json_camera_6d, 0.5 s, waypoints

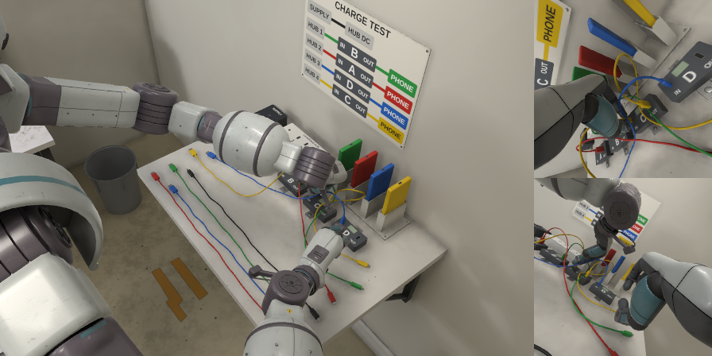R 159 180 1180, 36 23 90, 51 -86 2, 10, tips 24 37 134, 26 80 135, 9 54 93. L 138 30 1375, -33 37 87, -79 39 -47, 0, tips 24 -43 153, 25 -71 154, 9 -54 83. Base. Camera 1882, 0 -69 -73
{"right": {"position": [0.159, 0.180, 1.180], "rotation": [-0.779, -0.459, 0.427, 0.515, -0.857, 0.017], "gripper": 0.010, "thumb": [0.024, 0.037, 0.134], "index": [0.026, 0.080, 0.135], "middle": [0.009, 0.054, 0.093]}, "left": {"position": [0.138, 0.030, 1.375], "rotation": [0.516, 0.842, -0.160, -0.790, 0.395, -0.469], "gripper": 0.000, "thumb": [0.024, -0.043, 0.153], "index": [0.025, -0.071, 0.154], "middle": [0.009, -0.054, 0.083]}, "base": [0.000, 0.000, 0.000]}

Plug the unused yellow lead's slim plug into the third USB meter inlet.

{"right": {"position": [0.159, 0.180, 1.180], "rotation": [-0.779, -0.459, 0.427, 0.515, -0.857, 0.017], "gripper": 0.010, "thumb": [0.024, 0.036, 0.134], "index": [0.026, 0.080, 0.135], "middle": [0.009, 0.054, 0.093]}, "left": {"position": [0.138, 0.032, 1.378], "rotation": [0.516, 0.842, -0.161, -0.790, 0.394, -0.469], "gripper": 0.000, "thumb": [0.027, -0.058, 0.149], "index": [0.027, -0.056, 0.149], "middle": [0.009, -0.054, 0.083]}, "base": [0.000, 0.000, 0.000]}
